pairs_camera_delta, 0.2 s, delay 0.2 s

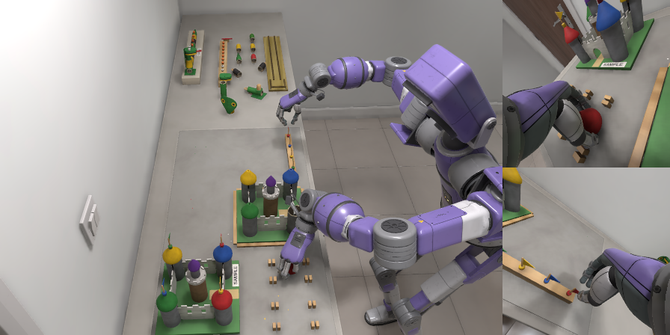R 147 -180 1680, 2 72 69, -100 1 2, 15, tips 15 32 125, 23 61 125, 6 61 125, -10 40 67. L 116 294 1293, 2 72 69, 52 -60 61, 51, tips 15 -12 125, 24 -78 126, 6 -77 126, -10 -40 66. Base. Camera 1976, -2 -72 -69

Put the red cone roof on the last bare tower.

R: thumb thumb_x=+0 thumb_y=+0 thumb_z=+0 index index_x=+0 index_y=+0 index_z=+0 middle middle_x=+0 middle_y=+0 middle_z=+0 ring ring_x=+0 ring_y=+0 ring_z=+0 | L: position x=+0 y=-4 z=-2 grip=-17 thumb thumb_x=+0 thumb_y=-12 thumb_z=-2 index index_x=-1 index_y=+5 index_z=-1 middle middle_x=+0 middle_y=+5 middle_z=-2 ring ring_x=+0 ring_y=+0 ring_z=-2
